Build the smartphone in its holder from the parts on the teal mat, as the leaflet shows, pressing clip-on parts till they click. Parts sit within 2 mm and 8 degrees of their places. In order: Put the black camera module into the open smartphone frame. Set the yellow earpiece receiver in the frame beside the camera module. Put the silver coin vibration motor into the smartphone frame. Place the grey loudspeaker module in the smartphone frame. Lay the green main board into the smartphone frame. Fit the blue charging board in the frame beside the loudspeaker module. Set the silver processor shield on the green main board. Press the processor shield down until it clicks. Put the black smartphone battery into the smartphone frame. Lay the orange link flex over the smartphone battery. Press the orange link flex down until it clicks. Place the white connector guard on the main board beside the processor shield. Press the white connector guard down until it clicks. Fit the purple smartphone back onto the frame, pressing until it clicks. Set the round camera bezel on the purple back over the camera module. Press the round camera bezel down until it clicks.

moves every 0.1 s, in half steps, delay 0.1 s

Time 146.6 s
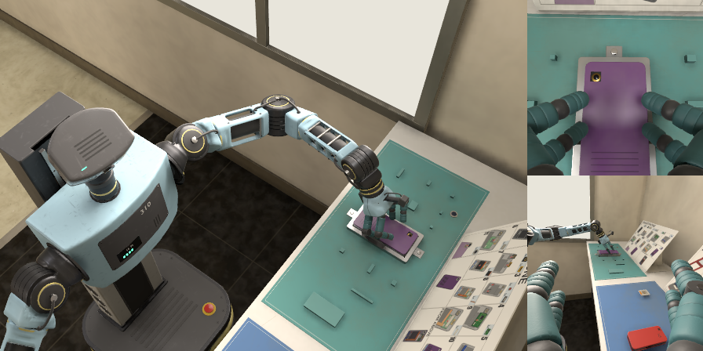C555 R424750305580507560561490421112t519434631i519566631m481566631r481434631e355804314 L576813425543583464438498422046t519531615i519469615m481464618r481536618e505788501

L498518502
L498524502
L500528502
L500530502
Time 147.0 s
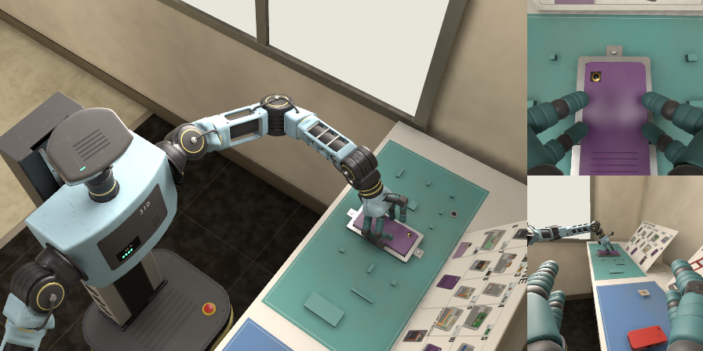C555 R424750305580507560561490421112t519434631i519566631m481566631r481434631e355804314 L576814424544582464438499422046t519531615i519469615m481464618r481536618e505788502

L500530502
L500528502m500517487r500483487
L500520502
L500510502
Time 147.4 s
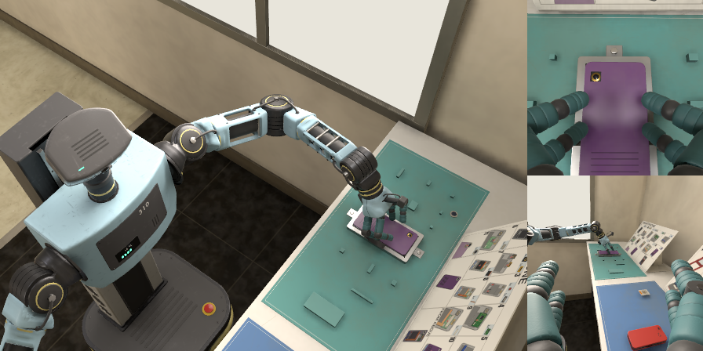C555 R424750305580507560561490421112t519434631i519566631m481566631r481434631e355804314 L576814424544582464438499422046t519531615i519469615m481464618r481536618e505788501

L500504502
L498498502
L498496502
hold
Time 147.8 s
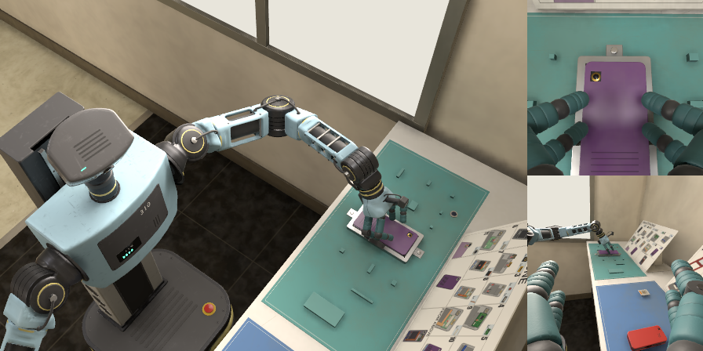C555 R424750305580507560561490421112t519434631i519566631m481566631r481434631e355804314 L576814424543583465438499422046t519531615i519469615m481464618r481536618e505788501

hold
hold
Lt500507506i500491508m500512498r500488498
Lt500512514i500488514m500509508r500491508
Lm500508510r500492510
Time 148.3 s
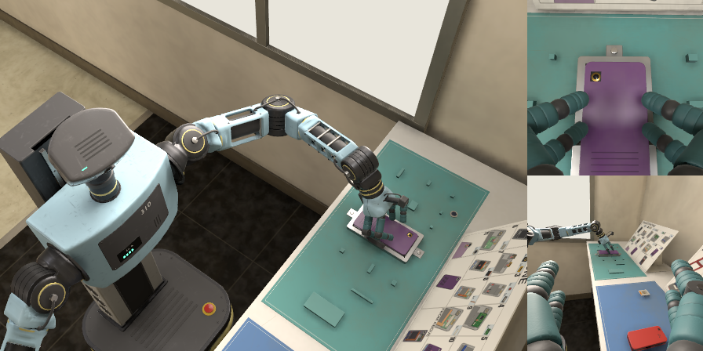C555 R424750305580507560561490421112t519434631i519566631m481566631r481434631e355804314 L576813425543583464438498422053t519535618i519465619m481464618r481536618e505788502

Lm500507511r500493511
Lm500505508r500495507
Lm500504506r500497505
Lm500502504r500499503
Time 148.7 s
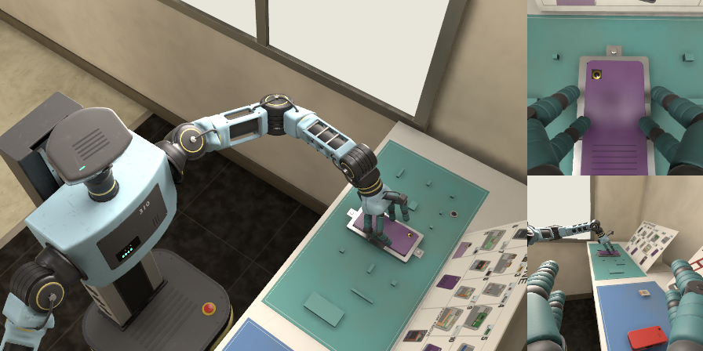C555 R424749305580507560561490421112t519434631i519566631m481566631r481434631e355804314 L575811425544583464438499422070t519543629i519457629m481465629r481534630e505787501

Lm500500502r500501502
Lm500498501r500503500
Lm500497501r500504500
Lm500495500r500506499
Lm500494500r500507499
Lm500492499r500509499
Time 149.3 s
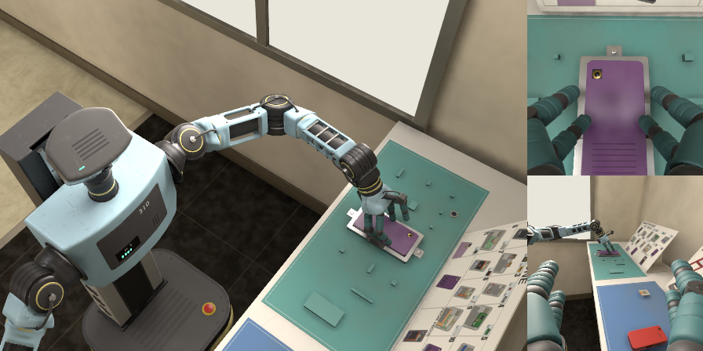C555 R424750305580507560561490421112t519434631i519566631m481566631r481434631e355804314 L575811425544583465438499421070t519543629i519457629m481465631r481535631e505787501

Lm500491499r500510499
L504514499m500490499r500510499
Lm500490500
Lm500489500r500500499
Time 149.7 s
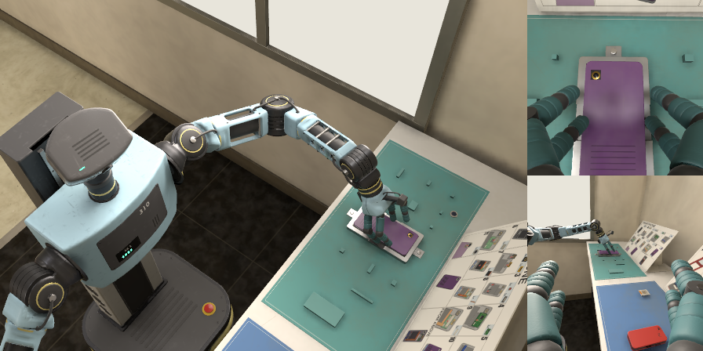C555 R424750305580507560561490421112t519434631i519566631m481566631r481434631e355804314 L575812425544583465438499421070t519543629i519457629m481462629r481544629e505788501

Lm500489500
Lm500488500r500497500
L504506503t500491490i500515483m500510484r500484483
L502492500t500485483m500511491
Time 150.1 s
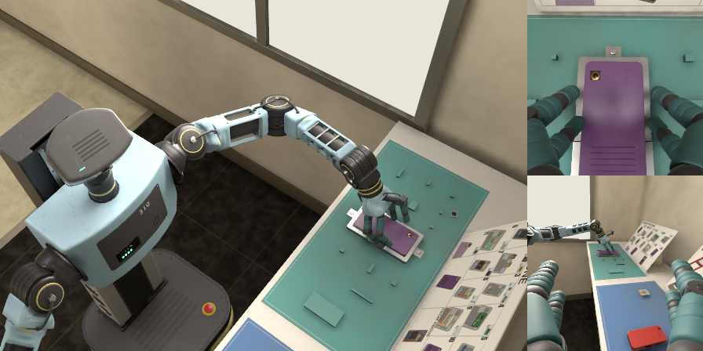C555 R424750305580507560561490421112t519434631i519566631m481566631r481434631e355804314 L576813425543583465438499421070t519543629i519457629m481454628r481544629e505788501

L506478503498498498500t500486484i500513484m500503501r500496497
L515474507498494498500t500491489i500508490r500506508
L536476513497488495500t500492494i500508494
L560482517497482495500t500491497i500508496
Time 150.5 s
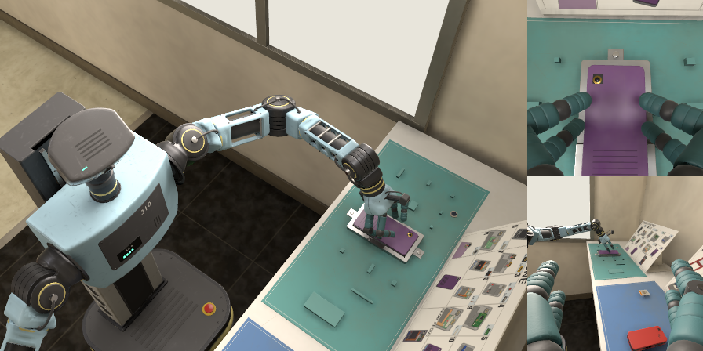C555 R424749305580507560561490421112t519434631i519566631m481566631r481434631e355804314 L577810425544582465439499420038t519527611i519473612m481458626r481539624e506787500

L581486522496476491500t500496499i500503499m500502499r500499499
L599488527494470489500t500499498i500502498m500510491r500489490
L608490531494466487500t500497500i500505500m500505492r500495492
L614494534494462487500t500496500m500513485r500487486
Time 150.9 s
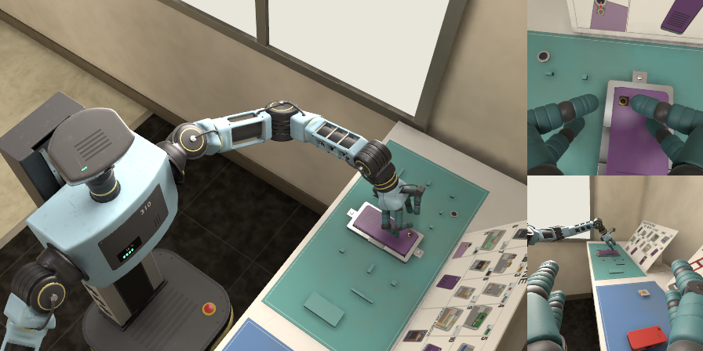C555 R424750305580507560561490421112t519434631i519566631m481566631r481434631e355804314 L591808429552580469450498413027t519521609i519478609m481463624r481537623e509788494

L616500534497462485500m500510488r500491489
L616504534497462483500m500509490r500491490
L610508533499464484500m500508494r500492494
L598510529499466486500m500509497r500491497
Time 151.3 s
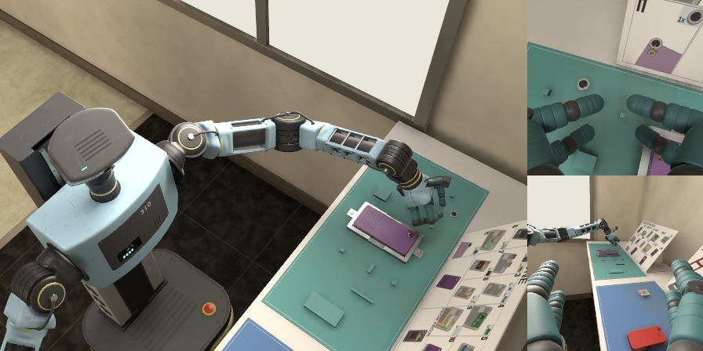C555 R424750305580507560560490421112t519434631i519566631m481566631r481434631e355804314 L610808434562575478468499405018t519517609i519483609m481474611r481526611e512787482

L583514524498472487500t500499499i500501499m500501500r500499500
L564518518500476488500t500497499i500504498m500502499r500498499
L542520514t500499499i500501499m500501499r500499499
L525516509501490494500t500499499i500503498m500505497r500495497
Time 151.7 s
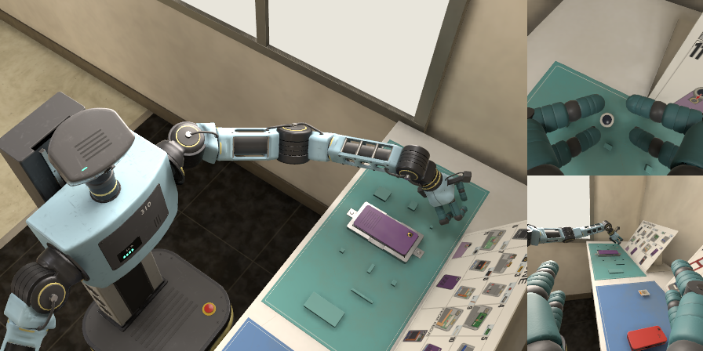C555 R424750305580507560560490421112t519434631i519566631m481566631r481434631e355804314 L623810438569572487483499402015t519516608i519485608m481478610r481522609e515784471

L511512506t500502501i500498501m500504500r500496500
hold
hold
hold
